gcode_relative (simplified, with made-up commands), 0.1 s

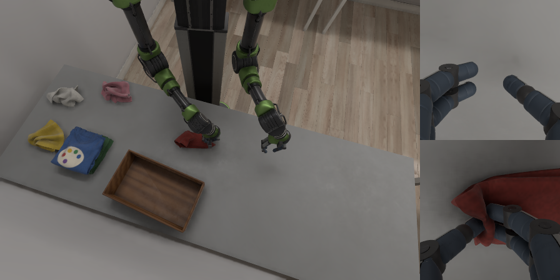R 351 78 801, 1 -8 -100, 6 -99 8, 0, tips 0 -12 145, 12 4 146, -12 5 147. L 421 379 933, 17 -3 -98, 3 100 -3, 26, tips 0 22 146, 12 -21 147, -12 -21 147. Base. Camera 723 106 1835, -34 -2 -94, -8 100 1

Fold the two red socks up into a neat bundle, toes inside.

T1 G91 G1 X-0.3 Y-0.8 Z3.9 A0.5 B0.1 C0.0 S0.0
T2 G91 G1 X0.0 Y0.0 Z0.0 A0.0 B0.0 C0.0 S26.1
